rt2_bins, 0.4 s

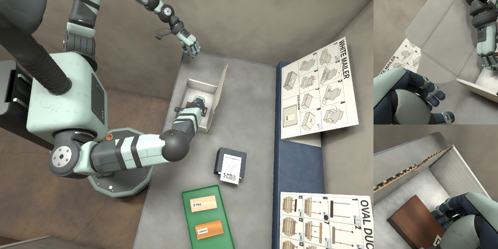R 514 60 827, 0 0 -100, 42 91 0, 47, tips 12 6 105, 18 66 105, 3 66 105, -11 66 102. L 513 264 985, 23 -21 -95, -68 67 -31, 19, tips 13 -24 105, 18 -55 105, 4 -55 105, -10 -56 102. Base. Camera 347 -388 1744, 11 37 -92, 99 -16 5

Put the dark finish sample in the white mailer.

0 128 128 128 128 128 128 74 128 121 128 128 135 128 128 135 128 128 134 128 128 128 128 128 128 128 194 128 128 128 128 128 128 128 128 128 128 128 128 128 128 128
